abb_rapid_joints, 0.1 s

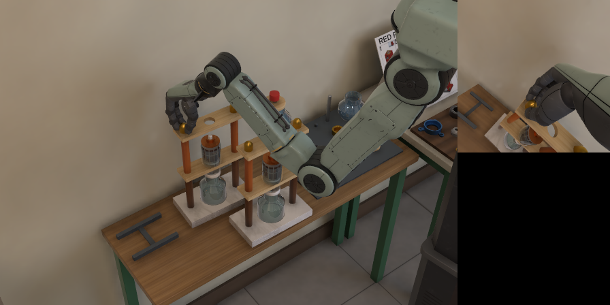R joints -14 20 111 -6 -94 12, 652 139 349, 2 6 -100, 100 0 2, 15, tips 19 37 149, 31 70 150, 8 72 149, -14 51 67. Torso joints 729. Base. Camera -410 994 1509, 53 -51 -68, -71 -71 -2
MoveAbsJ [-13.5,20.5,111.4,-5.9,-94.1,12.4], vmax, fine, tool0;
g_MoveTo 14.5;
Set_thumb [19.2,37.4,148.7];
Set_index [31.3,70.2,150.4];
Set_middle [7.7,71.8,149.4];
Set_ring [-13.7,51.2,67.5];
Set_torso [729.2];
Set_base [0.0,0.0,0.0];

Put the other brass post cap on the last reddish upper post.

g_MoveTo 18.2;
Set_thumb [19.3,35.4,148.8];
Set_index [30.9,72.4,150.5];
Set_middle [7.7,73.8,149.6];
Set_ring [-13.7,49.9,67.5];
